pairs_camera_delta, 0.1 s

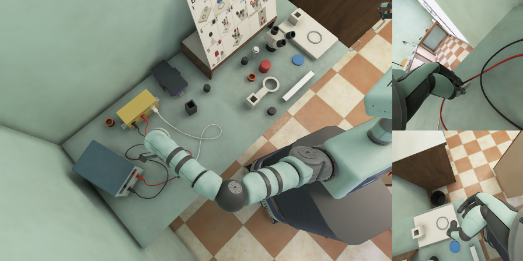R 676 -447 836, -62 -34 71, 70 17 69, 12, tips 14 22 91, 14 56 91, 5 37 62. L -74 161 878, -2 29 96, -67 -72 20, 1, tips 11 -33 104, 17 -46 105, 3 -47 105. Base. Camera 940, 1 -26 -96

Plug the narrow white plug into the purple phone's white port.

R: position x=+1 y=+0 z=+0 grip=+1 thumb thumb_x=+0 thumb_y=+0 thumb_z=+0 index index_x=+0 index_y=+0 index_z=+0 middle middle_x=+0 middle_y=+0 middle_z=+0 | L: position x=+2 y=-14 z=-24 rotation rx=+5.4 ry=+1.5 rz=+3.3 grip=-1 thumb thumb_x=+7 thumb_y=-39 thumb_z=-26 index index_x=-2 index_y=+26 index_z=-16 middle middle_x=+1 middle_y=+14 middle_z=-7 | base forward=+0 left=+0 turn_left=+0.0
